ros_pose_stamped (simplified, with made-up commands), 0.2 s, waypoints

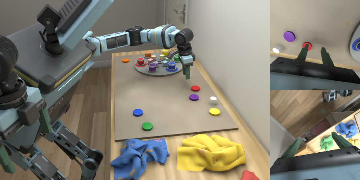R 342 -403 1125, 0 0 -100, 0 100 0, 110. L 578 433 890, 11 4 -99, -40 92 -1, 43. Base. Camera 700 -668 1484, -30 79 -53, 95 32 -6
right_pose: {position: {x: 0.3421, y: -0.4031, z: 1.1250}, orientation: {x: 0.000, y: 1.000, z: 0.000, w: 0.000}}
right_gripper: {position: 0.1100}
left_pose: {position: {x: 0.5776, y: 0.4332, z: 0.8900}, orientation: {x: -0.204, y: 0.977, z: 0.009, w: 0.057}}
left_gripper: {position: 0.0426}
base: {forward: 0.0000, left: 0.0000, turn_left: 0.000}

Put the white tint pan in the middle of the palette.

right_pose: {position: {x: 0.3415, y: -0.4022, z: 1.1253}, orientation: {x: 0.000, y: 1.000, z: 0.000, w: 0.000}}
left_pose: {position: {x: 0.6560, y: 0.3668, z: 0.8845}, orientation: {x: -0.203, y: 0.977, z: 0.009, w: 0.060}}
base: {forward: 0.0002, left: -0.0004, turn_left: 0.000}
